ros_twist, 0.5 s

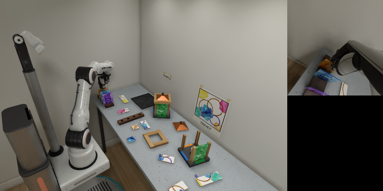R 479 565 130, 0 0 -100, 9 100 0, 0, tips 22 57 176, 33 76 177, 9 76 178, -14 57 89, -30 56 80. Base. Camera -94 -799 903, 53 68 -51, 80 -60 2

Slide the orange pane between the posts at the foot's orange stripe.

twist: {linear: {x: 0.002, y: -0.010, z: 0.196}, angular: {x: -0.01, y: 0.00, z: -0.41}}
gripper: {position: 0.000}
thumb: {thumb_x: 0.000, thumb_y: 0.000, thumb_z: 0.000}
index: {index_x: 0.000, index_y: -0.002, index_z: 0.001}
middle: {middle_x: -0.001, middle_y: -0.002, middle_z: 0.000}
ring: {ring_x: 0.000, ring_y: 0.002, ring_z: -0.011}
little: {little_x: -0.002, little_y: 0.003, little_z: -0.008}
cmd_vel: {linear: {x: 0.000, y: 0.000}, angular: {z: 0.000}}
